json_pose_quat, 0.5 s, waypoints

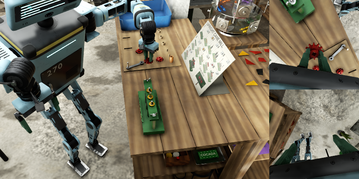R 407 -303 390, 0 0 -100, 0 -100 0, 110. L 352 414 177, 0 0 -100, -100 5 0, 25. Base. Camera 981 -477 1012, -46 54 -71, 79 61 -4
{"right": {"position": [0.407, -0.303, 0.390], "rotation": [0.000, 1.000, 0.000, 0.000], "gripper": 0.110}, "left": {"position": [0.352, 0.414, 0.177], "rotation": [0.003, -0.690, 0.724, 0.000], "gripper": 0.025}, "base": [0.000, 0.000, 0.000]}

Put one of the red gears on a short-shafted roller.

{"right": {"position": [0.408, -0.303, 0.390]}, "left": {"position": [0.469, 0.258, 0.197], "rotation": [0.004, -0.606, 0.796, 0.002], "gripper": 0.000}}
